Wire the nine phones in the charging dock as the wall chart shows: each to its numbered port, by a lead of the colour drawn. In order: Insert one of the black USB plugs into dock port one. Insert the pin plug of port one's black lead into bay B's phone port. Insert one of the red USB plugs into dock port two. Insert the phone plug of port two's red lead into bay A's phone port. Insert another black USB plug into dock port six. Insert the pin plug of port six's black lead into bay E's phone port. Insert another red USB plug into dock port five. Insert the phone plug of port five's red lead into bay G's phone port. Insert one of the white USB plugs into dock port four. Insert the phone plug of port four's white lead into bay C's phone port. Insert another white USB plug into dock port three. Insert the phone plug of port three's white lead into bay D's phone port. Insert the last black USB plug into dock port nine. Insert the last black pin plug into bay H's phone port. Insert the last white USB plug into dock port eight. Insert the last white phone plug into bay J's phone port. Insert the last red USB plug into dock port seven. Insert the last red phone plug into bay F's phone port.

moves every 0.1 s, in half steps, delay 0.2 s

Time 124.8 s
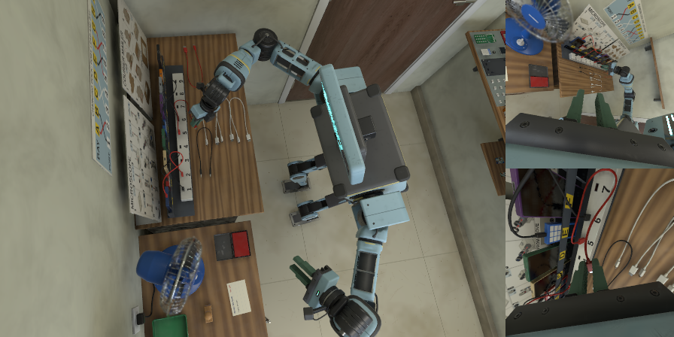C573 R476825393452586482561548563011e548791466 L560755253445554564519433572022e623794213

R460444572536470552500
R461442570539470552500
R464446569544472550500
R465444567545476548500
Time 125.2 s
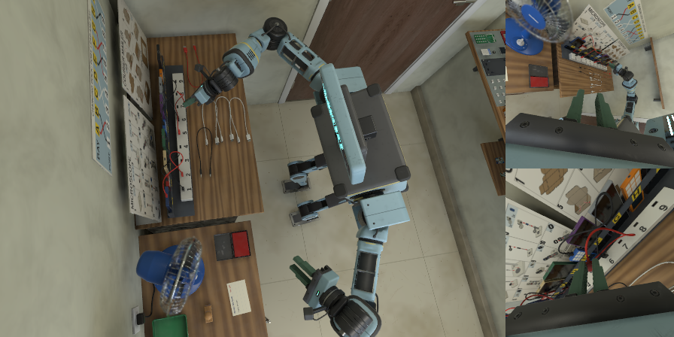C573 R468813409425565486524546586011e558789477 L560755253445554564519433572022e624794213

R464444565546478546500
R462450561545478544500
R446480544536482535500
R430514522523490521500
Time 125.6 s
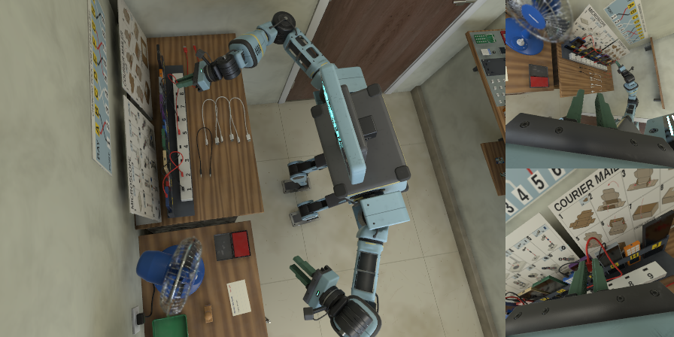C573 R460800423409540489496516599011e565790484 L560755253445554564519433572022e624794213

R428536503511496510500
R442548495
R465548493499500502500
R484540496
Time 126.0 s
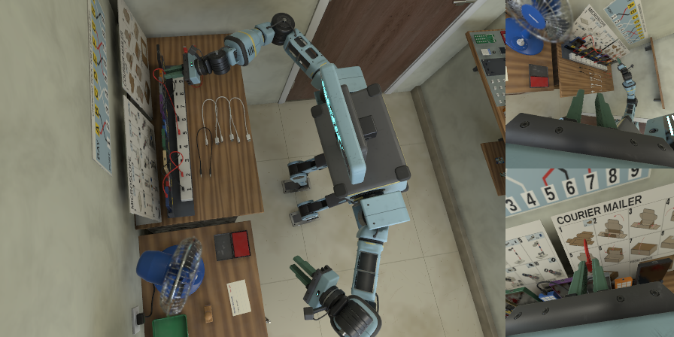C573 R447804427405529488487499599011e560793479 L560755253445554564519433572022e624794213

R496522500
hold
R500500500
hold
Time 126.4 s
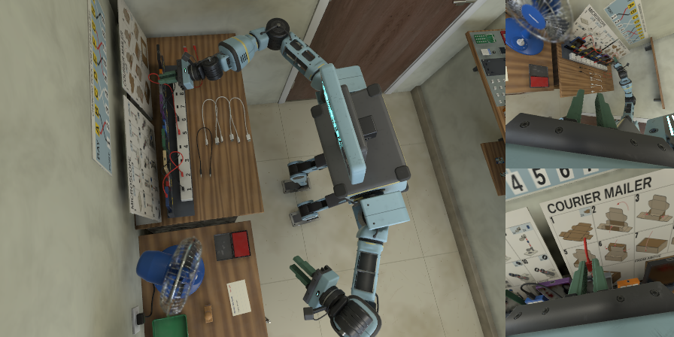C573 R443811427405528488487500599011e559795478 L560755253445554564519433572022e624794213

R500502500
R500508500
R501516498499500502500
R500516500
R500512500
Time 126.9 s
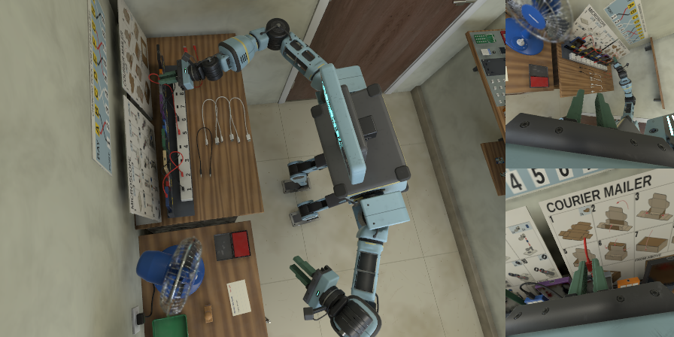C573 R443812427405528488488500599011e559796478 L560755253445554564519433572022e624794213

R500508500
R500512500
R499516502
R499520502
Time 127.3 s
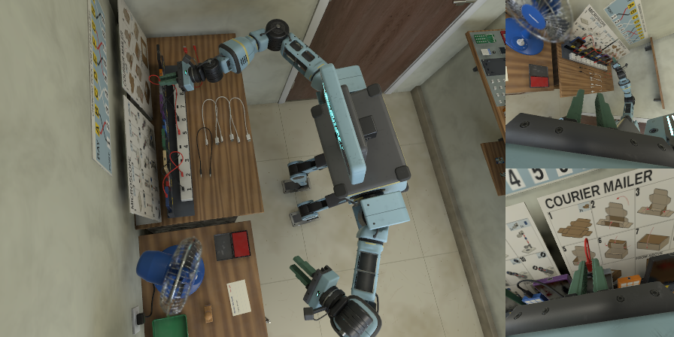C573 R443813427404527488487500599011e559797478 L560755253445554564519433572022e624794213

R500520504
hold
hold
hold
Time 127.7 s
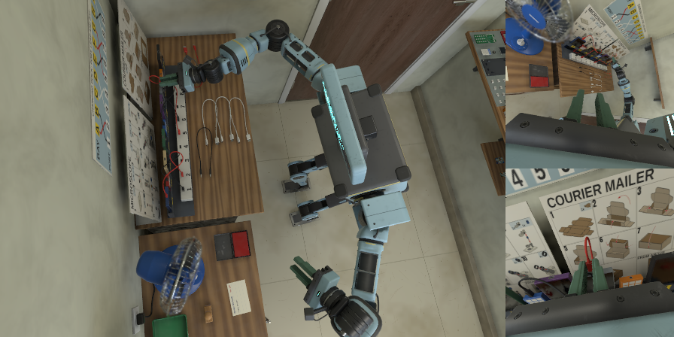C573 R444814426404526487487501599011e559798478 L560755253445554564519433572022e624794213

R497506505
R497498505e496488498
R497496505e498488499
R499494502e498494499
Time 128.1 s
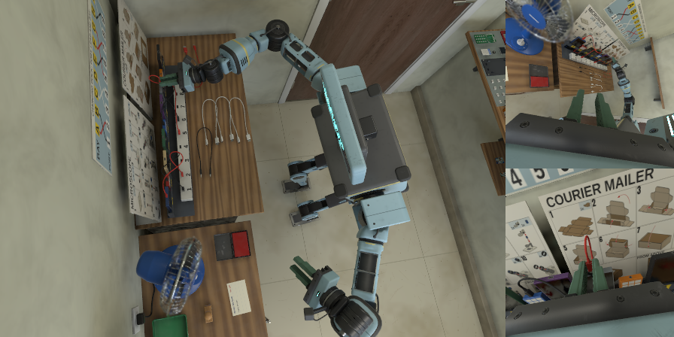C573 R443814427405527488487500599011e559797478 L560755253445554564519433572022e624794213

R502496501
hold
hold
hold
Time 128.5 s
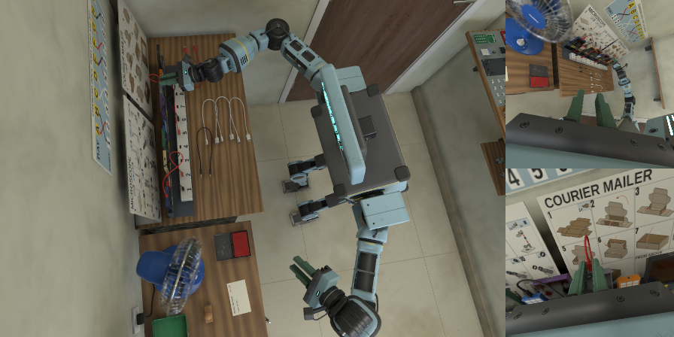C573 R443813427405528488488500599011e559796478 L560754253445554564519433572022e624794213

R500502500
R500504500
R500508500
R498510499
R500512500
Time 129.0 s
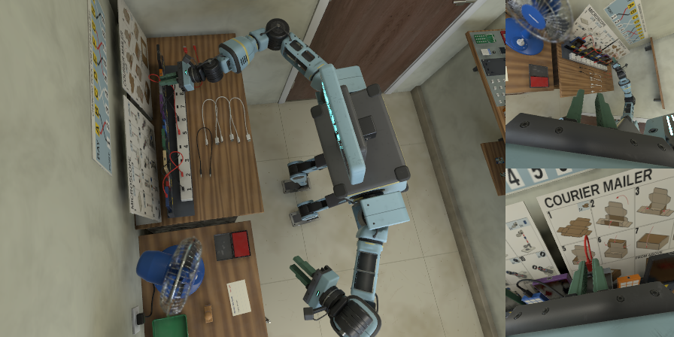C573 R443814427405527488488500599011e559796478 L560755253445554564519433572022e624794213

R500514500
R500514500501500498500
hold
hold
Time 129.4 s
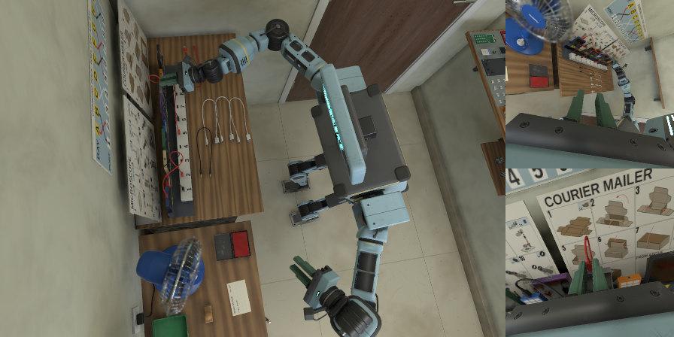C573 R443814427404526488487500599011e559797478 L560754253445554564519433572022e624794213

R500518500
R500522500
R500526500
R500528500
R500528500
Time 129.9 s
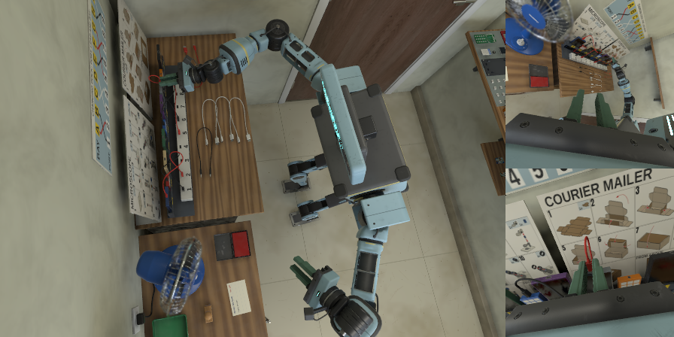C573 R443815427404525488488500599011e559798478 L560754253445554564519433572022e624794213

hold
R500522500
R500516500
R500512500
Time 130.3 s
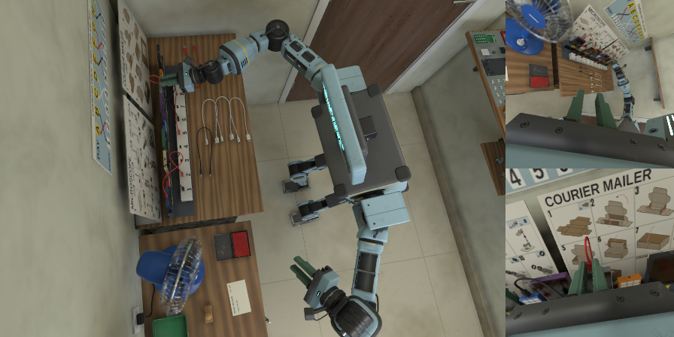C573 R443815427404525488488500599011e559798478 L560755253445554564519433572022e624794213

R500508500
hold
hold
R500512500
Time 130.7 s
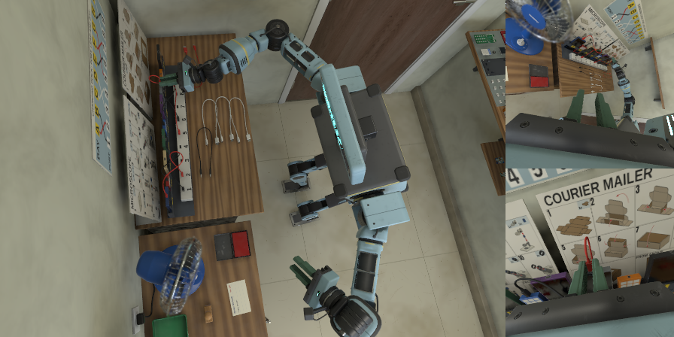C573 R443815427404527488487500599011e559797478 L560755253445554564519433572022e624794213

R500518500
R500522500501492498500
R500526500500486496500
R500528500501490494500
hold
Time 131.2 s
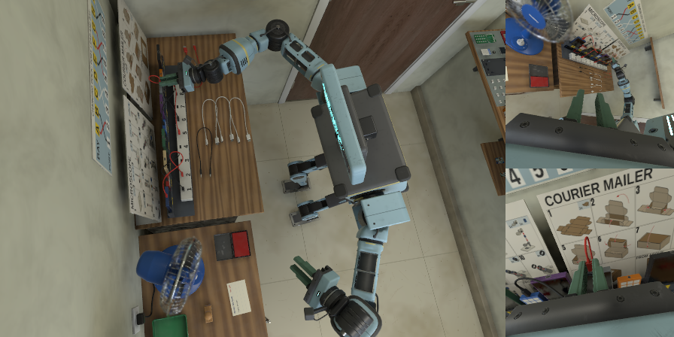C573 R443815427404525484484500599011e560798479 L561754253445554564519433572022e624794213

R498528499502514492500
R498528499501528494500
R500522500500522496500
hold
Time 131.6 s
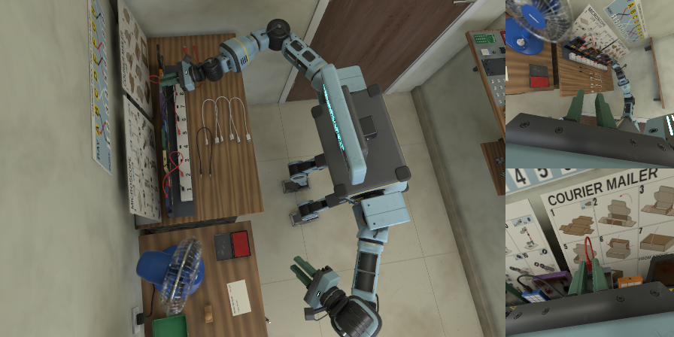C573 R443816427404525489488500599011e558799477 L560755253445554564519433572022e624794213

R500522500501492494500
R500524500501486494500
R500518500501490494500
R500512500
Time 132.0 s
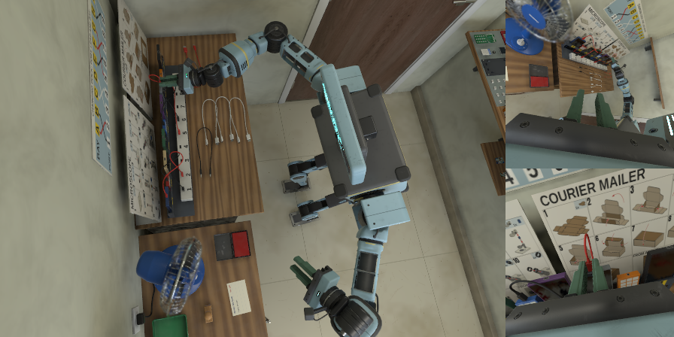C573 R443816427404525491490500600011e559799478 L560754253445554564519433572022e624794213

R500508500
R500502500
hold
hold
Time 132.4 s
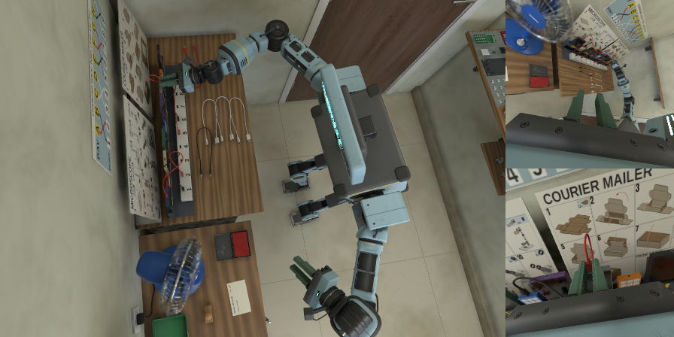C573 R443816427404526488488500599011e559798478 L560755253445554564519433572022e624794213

R500502500500500500517
hold
hold
hold
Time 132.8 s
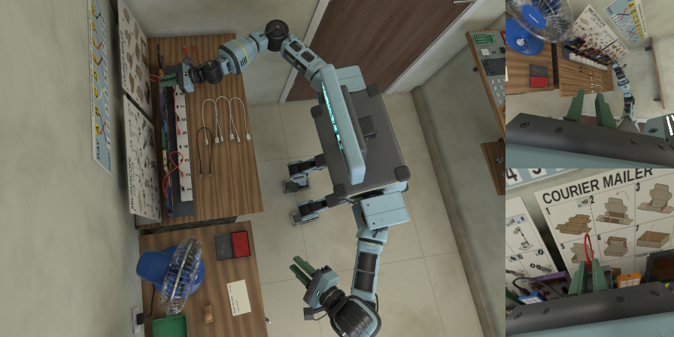C573 R443816427404527488488500599020e559798478 L560754253445554564519433572022e624794213

hold
hold
R504498502
R525492504
R550486508
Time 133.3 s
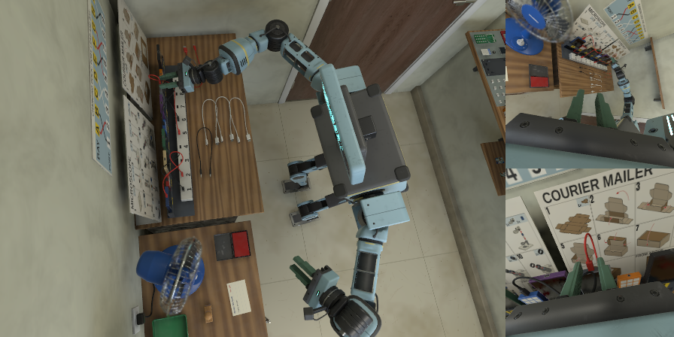C573 R443816427404527488488500599028e559798478 L560754253445554564519433572022e624794213

R573478511
R590474513498500499500
R602472512497500496500
R606476508493502492500
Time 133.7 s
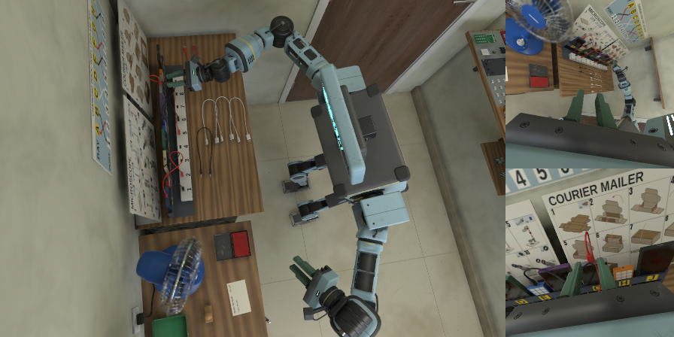C573 R456812429404527488488500599028e569796486 L560755253445554564519433572022e624794213

R606488496480506483500
R602506481466512471500
R585522467455516461500
R569534459449518455500
